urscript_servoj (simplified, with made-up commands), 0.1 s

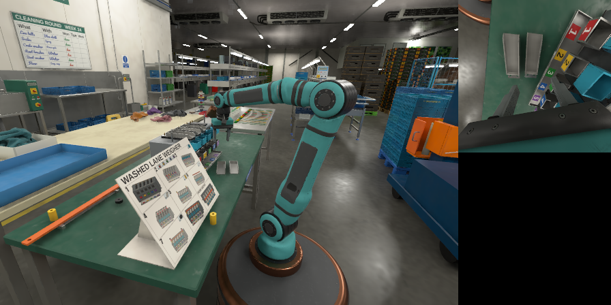R joints -29 -19 120 -3 71 24, 443 196 178, 15 2 -99, -10 99 0, 65. Base. Camera -708 437 531, 91 -23 -34, -24 -97 2
servoj([-0.5034, -0.3302, 2.0876, -0.0597, 1.2426, 0.4162])
rq_move(104)
set_base([0.000, 0.000, 0.0000])

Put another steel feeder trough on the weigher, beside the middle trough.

servoj([-0.5333, -0.3133, 2.2135, -0.1327, 1.0887, 0.7102])
